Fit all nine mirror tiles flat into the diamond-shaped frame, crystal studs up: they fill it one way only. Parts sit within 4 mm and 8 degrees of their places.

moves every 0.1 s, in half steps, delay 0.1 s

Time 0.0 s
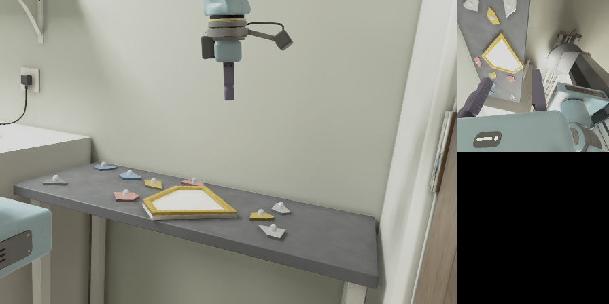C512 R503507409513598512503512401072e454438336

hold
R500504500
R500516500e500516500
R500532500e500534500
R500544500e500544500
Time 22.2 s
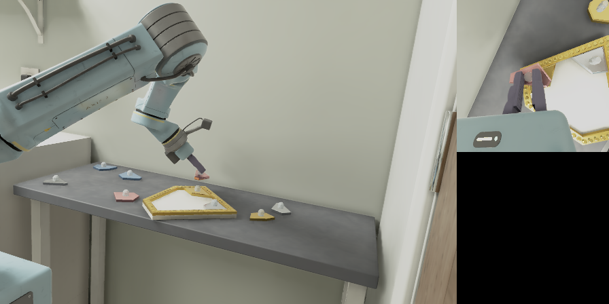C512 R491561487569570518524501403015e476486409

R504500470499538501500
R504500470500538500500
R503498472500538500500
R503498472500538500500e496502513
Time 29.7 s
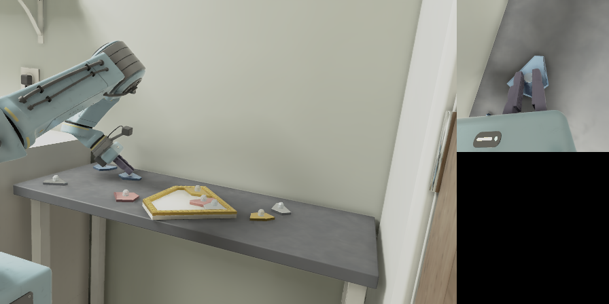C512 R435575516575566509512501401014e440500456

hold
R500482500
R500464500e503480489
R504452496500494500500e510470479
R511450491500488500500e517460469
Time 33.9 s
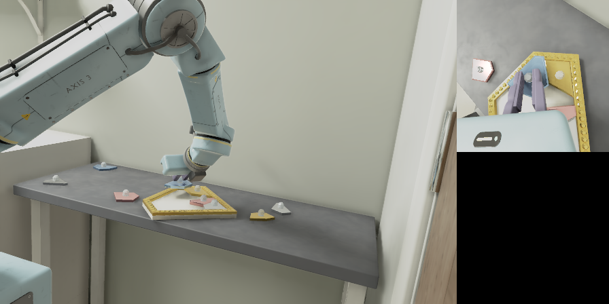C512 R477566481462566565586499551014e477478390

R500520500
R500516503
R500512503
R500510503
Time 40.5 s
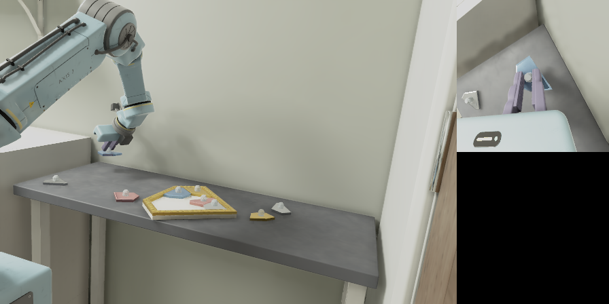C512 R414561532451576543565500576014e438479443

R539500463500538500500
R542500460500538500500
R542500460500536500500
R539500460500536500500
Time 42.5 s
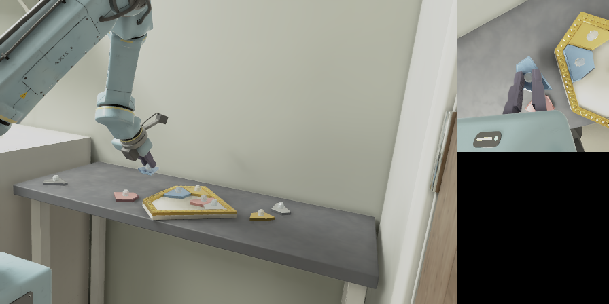C512 R457561488536575555584500445014e454463407

R536500460500538500500
R538500459500538500500
R535500459500538500500
R536500460500538500500
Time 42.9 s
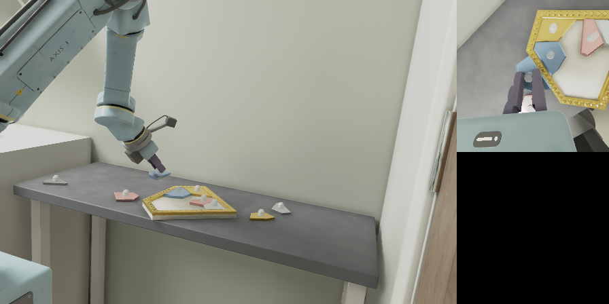C512 R465561479550575543565501424014e452461406

R536500460499538499500
R536500460499538499500
R535500459500538500500e504502496
R535500459500538500500
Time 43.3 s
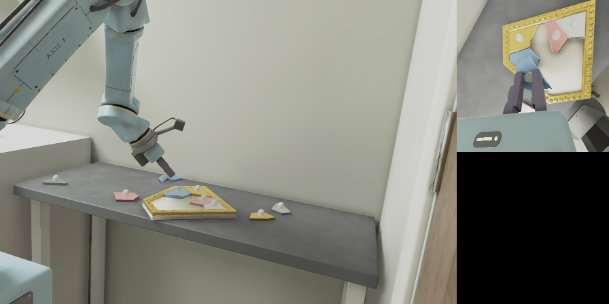C512 R473561470560575527541500409014e451460406

R535500459500538500500
R535500461500538500500
R535500461500538500500
R532502461499536501500
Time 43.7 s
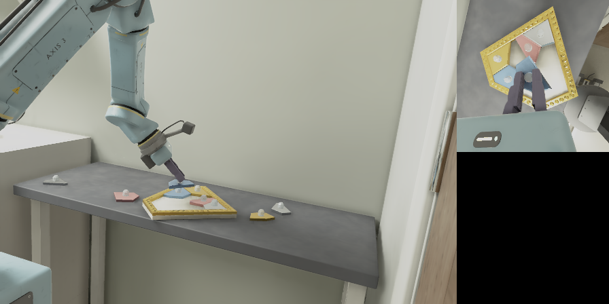C512 R481561462565575509513501401014e452460405

R529506464500532500500
R525512471500528500500e520514503
R518518479500522500500
R513520487500514500500
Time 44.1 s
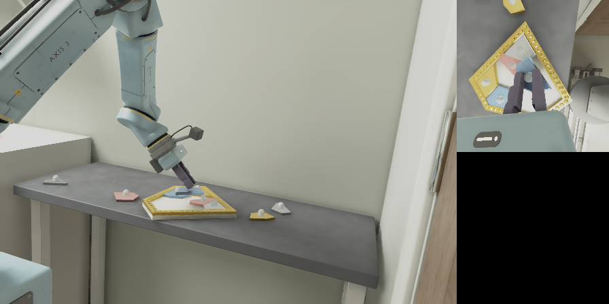C512 R487563455565576494490501401014e454462405

R507514493
hold
hold
hold
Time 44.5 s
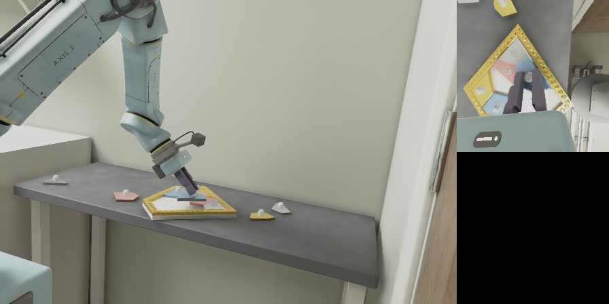C512 R488566453565576491485501401014e457464406

R496510501
R496520501500502500500
R499522501
R500518500
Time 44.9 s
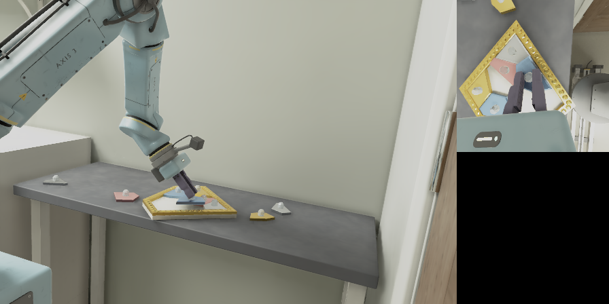C512 R488569453564576491485501401014e458465407

R500516500
R500514500
R501510499
R503506497
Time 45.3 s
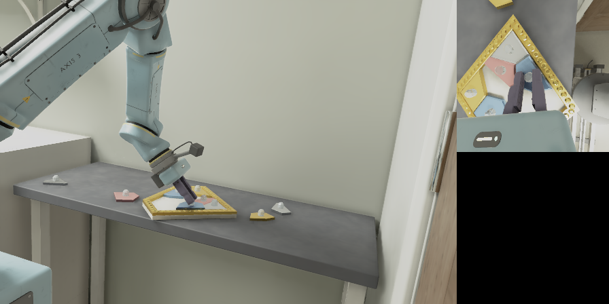C512 R488572453565576491485501401014e459468409

R503504500
hold
hold
R500500500500500500510
hold
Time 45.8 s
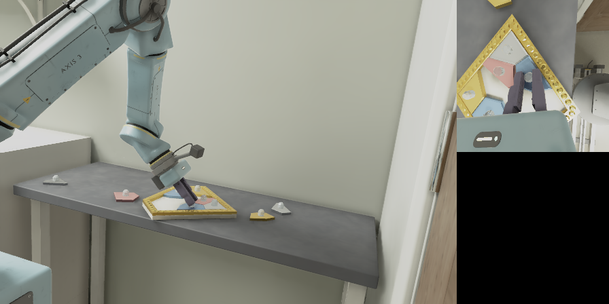C512 R488572453565576491485501401014e460468410

hold
hold
R499492499
R499478496
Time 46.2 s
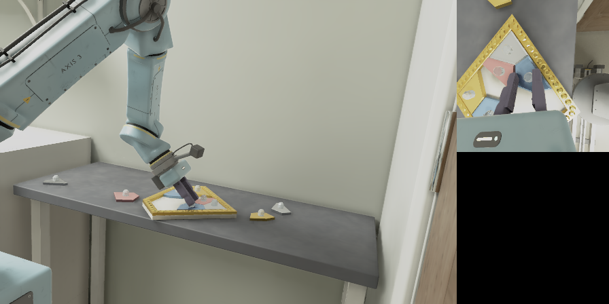C512 R488572453565576491485501401024e460468410

R506466497500496500504
R517460503500490500500e487476470
R527462507500484500500e493480465
R537470505500476500500
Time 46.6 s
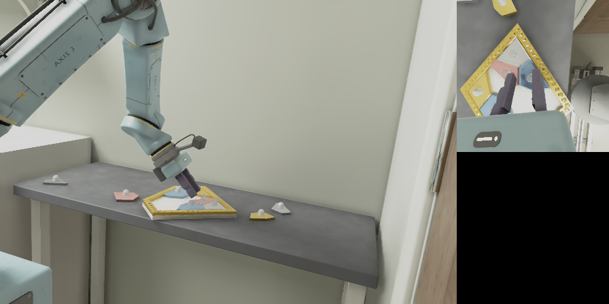C512 R489566453565576493488501401028e457464405

R547480504500470500500
R552492504500468500500
R557498505500464500500
R557500505500464500500
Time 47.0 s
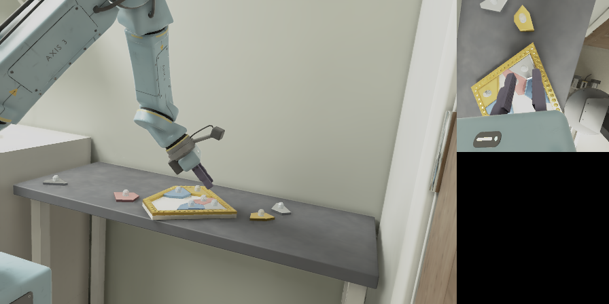C512 R499561454565576506509500400028e458462398

R557500505500464500500
R557502505500464500500e531514460
R557502505501464499500
R555504506501464499500
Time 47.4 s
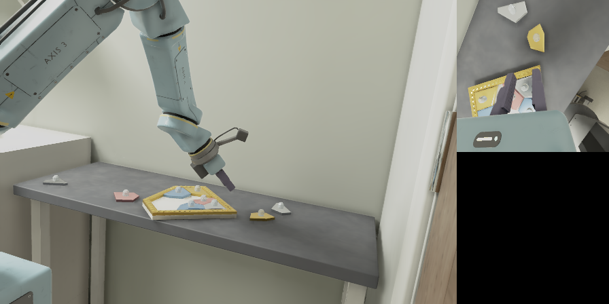C512 R511561455561576523535500406028e463464390

R555508506500464500500
R555512506501464501500
R551518505501466501500
R544522504500470500500
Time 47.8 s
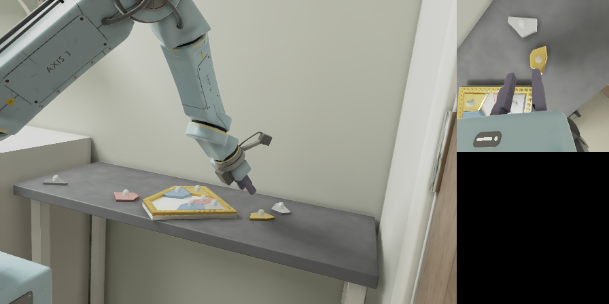C512 R523563456553575539559500420028e470469384

R535522504500476500500
R524524504500484500500
R514518503501492499500
R507510499
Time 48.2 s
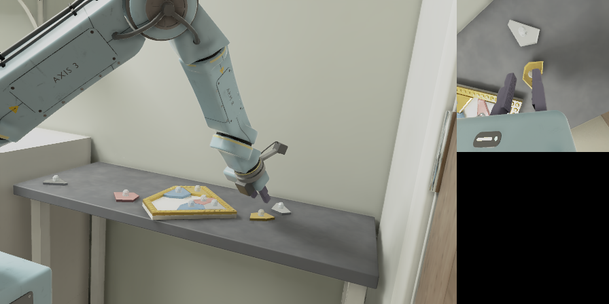C512 R531568457545575548573500432028e475474384

R501502499500498500500
hold
R499500501500500500500
R500506500
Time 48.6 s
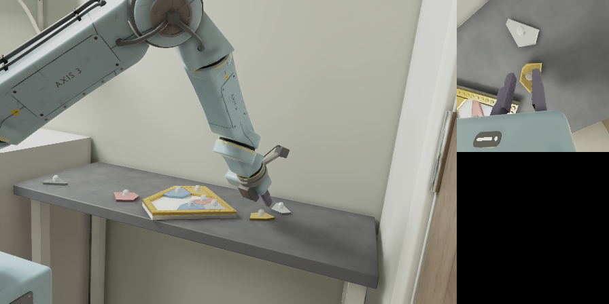C512 R532569457544575549574500433028e476476383

R499516501
R499522501
R500522500
R499518501
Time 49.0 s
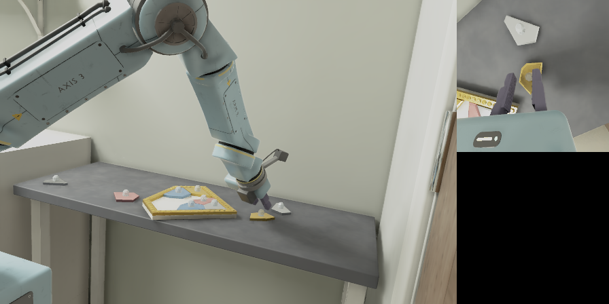C512 R532572457544575549574500433028e479478381

R497514503
R497508503
hold
hold
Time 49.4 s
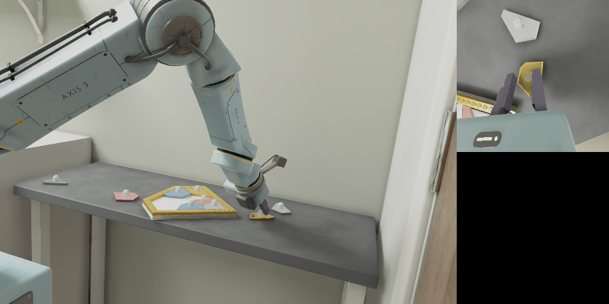C512 R532575458545575549574500433028e481481380

R500500500500500500472
hold
hold
hold
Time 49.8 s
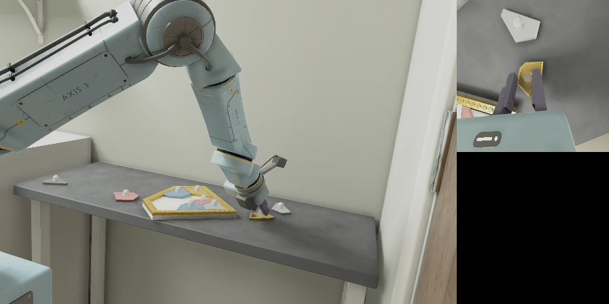C512 R532575458545575549574500433021e481481380

hold
hold
hold
hold
R500482500
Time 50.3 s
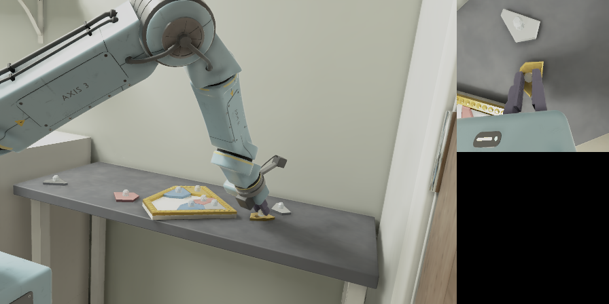C512 R532575458544575549574500433014e481481380

R499464499
R492452500500506500500
R484448502500512500500
R473452502500520500500
